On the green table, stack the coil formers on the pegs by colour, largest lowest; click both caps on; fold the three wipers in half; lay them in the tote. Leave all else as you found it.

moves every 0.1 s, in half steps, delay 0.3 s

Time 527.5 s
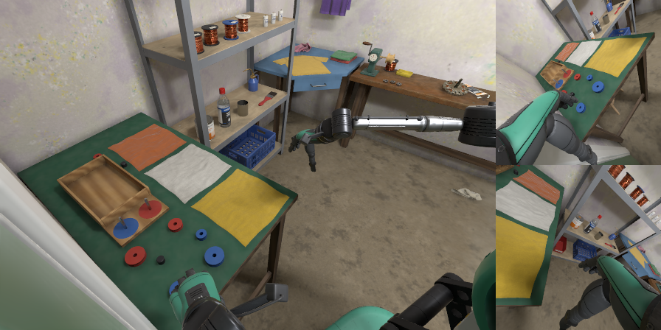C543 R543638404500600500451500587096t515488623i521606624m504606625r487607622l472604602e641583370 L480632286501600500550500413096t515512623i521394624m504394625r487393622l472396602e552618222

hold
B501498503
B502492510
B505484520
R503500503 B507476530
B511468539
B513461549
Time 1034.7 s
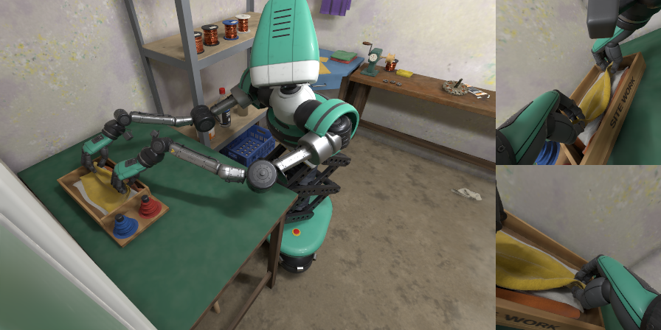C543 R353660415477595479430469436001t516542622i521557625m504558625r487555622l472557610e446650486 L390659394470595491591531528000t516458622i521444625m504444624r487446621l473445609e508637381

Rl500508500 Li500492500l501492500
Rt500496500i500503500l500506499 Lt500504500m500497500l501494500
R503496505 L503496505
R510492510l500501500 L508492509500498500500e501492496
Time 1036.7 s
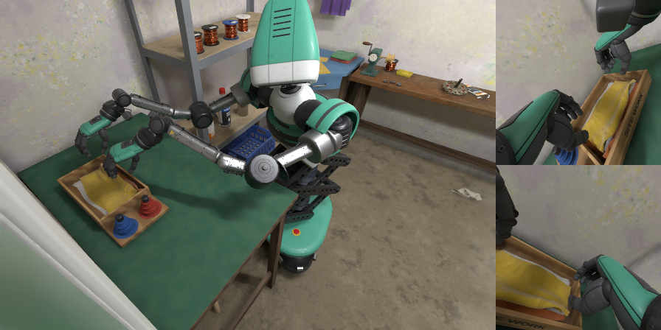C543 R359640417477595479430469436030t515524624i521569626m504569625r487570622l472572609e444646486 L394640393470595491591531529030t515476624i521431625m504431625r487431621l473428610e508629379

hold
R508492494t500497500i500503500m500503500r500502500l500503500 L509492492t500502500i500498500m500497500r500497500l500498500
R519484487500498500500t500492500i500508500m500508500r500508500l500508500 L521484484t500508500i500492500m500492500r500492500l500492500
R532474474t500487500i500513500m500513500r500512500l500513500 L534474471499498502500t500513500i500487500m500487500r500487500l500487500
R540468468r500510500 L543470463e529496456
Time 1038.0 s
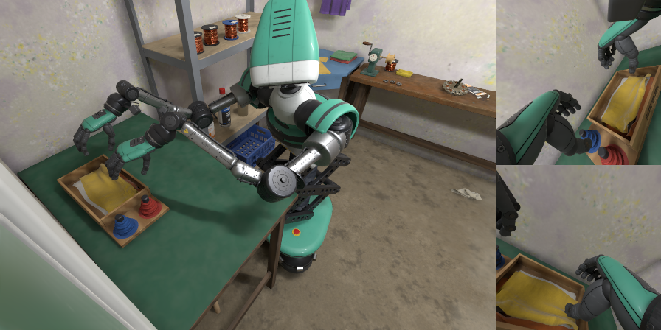C543 R373628405476595478432467435064t515507625i521587626m504587625r487587622l472589609e444643482 L410628379469594489589533530064t515492625i521413625m504414625r487413622l472411609e519629364

R557486475 L564486473500494500500r500499500
R557484472499498502500t500497500i500503500m500504500r500503500l500503499e504500493 L564486470t500503500i500497500m500497500r500496500l500497499
R557484475499496502500t500492499i500507499m500509500r500508500l500506497e504500495 L564486473500496500500t500508499i500494500m500491500r500491500l499493497
R558486477t500491498m500510500r500508500l500507496e499496502 L565486478499496502500t500509499i500494500m500490500r500491500l499493496
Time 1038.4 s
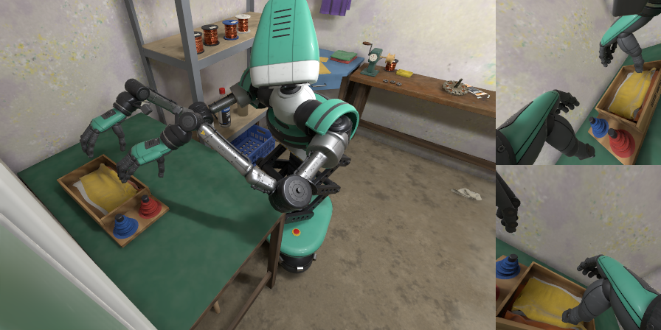C543 R385625400476594477433467433083t515498624i521596626m504595625r487596622l472597606e445644481 L423625373468594488588534533084t515503624i521404625m504404625r488404621l472404606e528631357

R561490480498496499500i500506499r500507500e495496506 L568490484499494502500i500494499r500494500
R560492484497498500500e499500504 L568492486499494502500i500496499
R561492486499498502500 L570492488500496500500
R563492487499498502500 L570492488500496500500
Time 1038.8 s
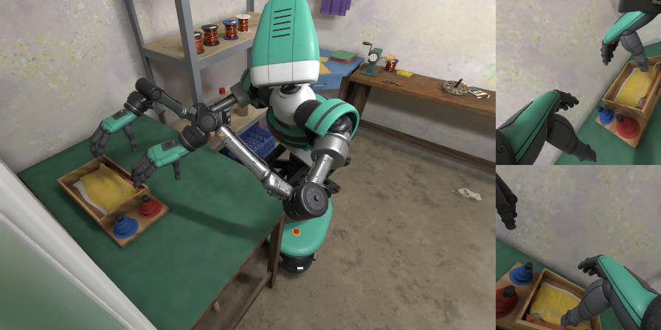C543 R396622394476594476435466433096t515491624i521602625m504604625r487603622l472602604e445644480 L436622367468594487587535536096t515510624i521398625m504396626r487396622l472398604e538632351

R564492485499496502500e497498500 L570494488499494502500
R560494484e493492505 L566494489499494502500
R547494490499498502500 L556494492
R536494494 L541496495500498500500
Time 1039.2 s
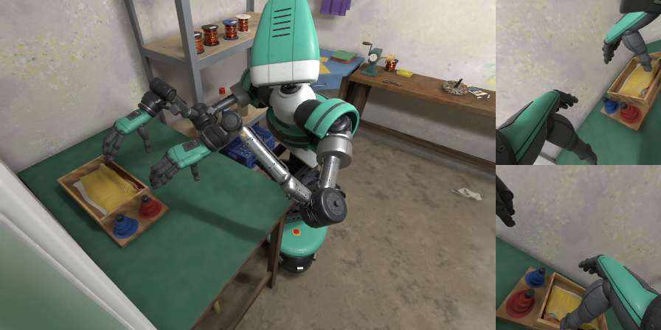C543 R409621391475593474436464432096t515488622i521606624m504606625r487607622l473602604e446644480 L450620364467593485585536539096t515512623i521394624m504394625r487393622l472398604e549633347

R521498497 L522498495
L507498498
hold
hold
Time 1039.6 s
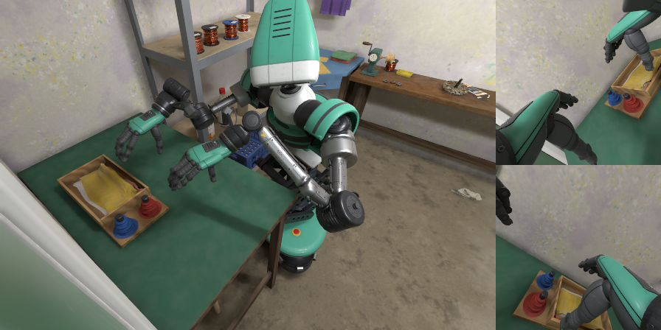C543 R419619389474593473437463432096t515488622i521606624m504606625r487607622l473602604e445644480 L462619362466593483583538541096t515512623i521394624m504394625r487393622l472398604e559633344

hold
hold
R500498500
hold
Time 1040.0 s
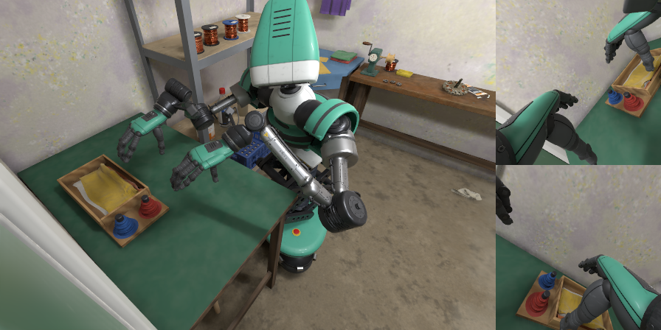C543 R420620388474593473437463432096t515488622i521606624m504606625r487607622l473602603e446644479 L462619362466593483583537541096t515512623i521394624m504394625r487393622l472398604e560633344

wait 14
Ll500498499
hold
Ll500498499
hold
hold
hold
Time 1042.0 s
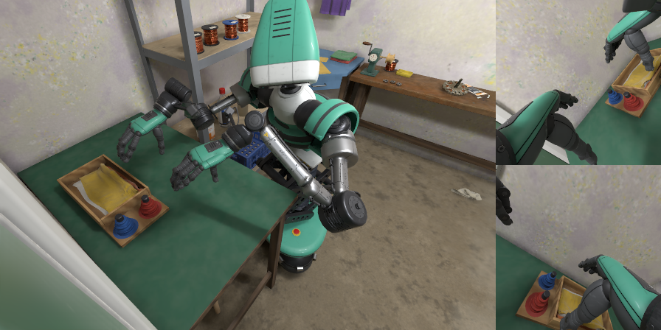C543 R420619388474593473437463431096t515488622i521606624m504606625r487607622l472603603e446644479 L462619362467593483583537541096t515512623i521394624m504394625r487393622l472397603e560633344

hold
hold
hold
hold
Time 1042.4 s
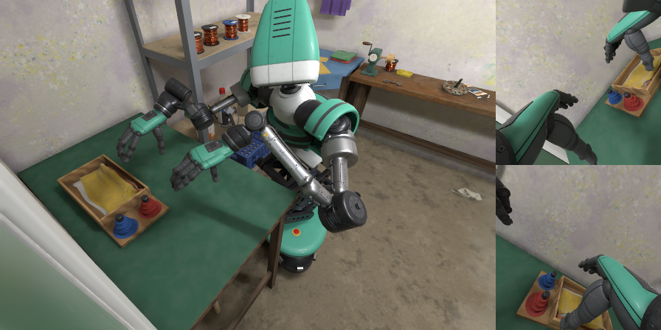C543 R420619388474593473437463431096t515488622i521606624m504606625r487607622l472603603e446644479 L462619362467593483583537541096t515512623i521394624m504394625r487393622l472396602e560633344

hold
hold
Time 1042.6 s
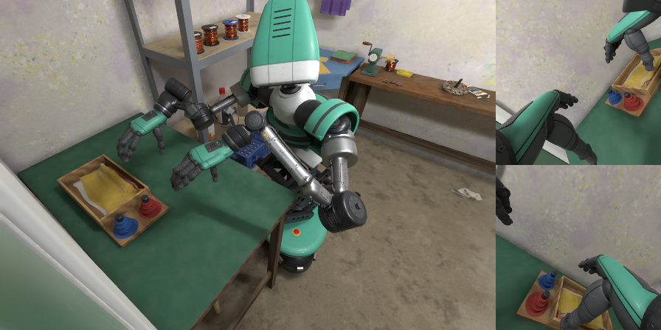C543 R420619388474593473437463431096t515488622i521606624m504606625r487607622l472603603e446644479 L462619362467593483583537541096t515512623i521394624m504394625r487393622l472396602e560633344

hold
hold
hold
hold
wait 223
done
